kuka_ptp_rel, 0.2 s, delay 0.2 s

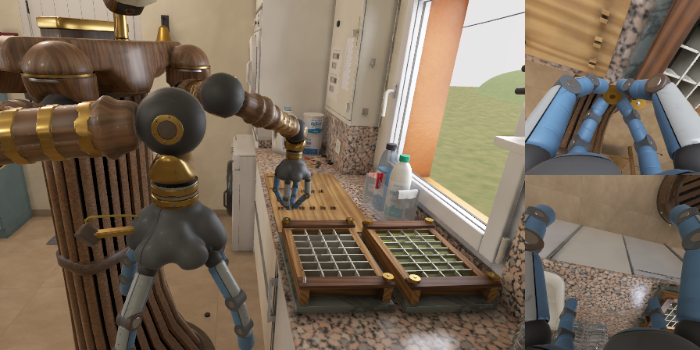R joints 74 95 -82 106 97 -97 -57, 615 -469 323, 0 0 -100, 0 100 0, 195, tips 0 -110 179, 109 0 179, 0 109 179, -109 0 179. L joints -46 101 109 135 -84 -69 98, 473 327 140, 0 1 -100, 99 10 0, 22, tips 0 21 178, 21 0 178, 0 -21 178, -21 0 178. Torso joints 430. Base. Camera 895 -788 697, -41 84 -35, 89 45 4

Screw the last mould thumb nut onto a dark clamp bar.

R: PTP_REL {A1 0.00, A2 -0.11, A3 -0.12, A4 0.06, A5 -0.14, A6 0.09, A7 0.03}
L: PTP_REL {A1 -4.86, A2 0.60, A3 0.14, A4 -3.21, A5 -1.74, A6 0.70, A7 8.52}
L: GRIP(7.5)
SET_torso({t1 1.8})
